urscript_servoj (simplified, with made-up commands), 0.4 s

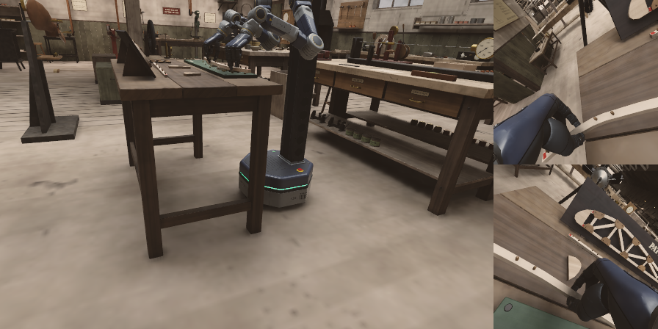R joints -73 50 52 74 -56 -73 28, 518 97 939, 0 0 -100, 99 -13 0, 2, tips 15 34 124, 16 57 125, 7 44 63, -10 42 57, -22 42 51. L joints 72 45 -66 95 30 -75 22, 518 402 939, 0 0 -100, -95 -31 0, 2, tips 14 -33 124, 16 -56 126, 6 -44 64, -10 -41 57, -22 -41 52. Torso joints 629. Base. Camera 1023 1653 1067, -39 -83 -40, -91 41 5
right: servoj([-1.2703, 0.8779, 0.9127, 1.2997, -0.9790, -1.2784, 0.4854])
right: rq_move(250)
right: set_thumb([0.015, 0.034, 0.124])
right: set_index([0.016, 0.057, 0.125])
right: set_middle([0.007, 0.044, 0.063])
right: set_ring([-0.010, 0.042, 0.057])
right: set_little([-0.022, 0.042, 0.051])
left: servoj([1.2566, 0.7906, -1.1589, 1.6507, 0.5263, -1.3101, 0.3771])
left: rq_move(250)
left: set_thumb([0.014, -0.033, 0.124])
left: set_index([0.016, -0.056, 0.126])
left: set_middle([0.006, -0.044, 0.064])
left: set_ring([-0.010, -0.041, 0.057])
left: set_little([-0.022, -0.041, 0.052])
set_torso([0.629])
set_base([0.000, 0.000, 0.0000])

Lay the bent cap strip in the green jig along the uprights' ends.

right: servoj([-1.3177, 0.7240, 1.0074, 1.6083, -0.8336, -1.3424, 0.2895])
right: rq_move(255)
right: set_thumb([0.017, 0.053, 0.116])
right: set_index([0.019, 0.039, 0.117])
right: set_middle([0.007, 0.045, 0.062])
right: set_ring([-0.011, 0.043, 0.056])
right: set_little([-0.021, 0.041, 0.051])
left: servoj([1.1934, 0.6938, -1.2484, 1.8362, 0.3671, -1.4297, 0.5600])
left: rq_move(255)
left: set_thumb([0.018, -0.055, 0.116])
left: set_index([0.020, -0.035, 0.117])
left: set_middle([0.006, -0.045, 0.063])
left: set_ring([-0.010, -0.043, 0.055])
left: set_little([-0.022, -0.042, 0.050])
set_base([0.000, 0.000, 0.0002])
